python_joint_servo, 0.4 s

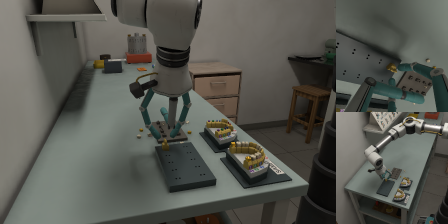R joints 93 5 -110 71 -90 89 -26, 531 18 53, 2 -34 -94, 4 -94 34, 49, tips 0 53 154, 17 10 200, -17 9 200. Torso joints 402. Base. Camera 606 518 311, -15 -92 -36, -99 16 -1
arm.servo_j([1.626, 0.081, -1.923, 1.246, -1.577, 1.561, -0.453])
arm.gripper.move(0.049)
arm.move_thumb(0.000, 0.053, 0.154)
arm.move_index(0.017, 0.010, 0.200)
arm.move_middle(-0.017, 0.009, 0.200)
torso.move(0.402)
base.move(0.000, 0.000, 0.000)

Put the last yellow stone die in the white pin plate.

arm.servo_j([1.616, 0.075, -1.930, 1.238, -1.588, 1.552, -0.475])
arm.gripper.move(0.048)
arm.move_thumb(0.000, 0.054, 0.154)
arm.move_index(0.017, 0.009, 0.200)
arm.move_middle(-0.017, 0.010, 0.200)
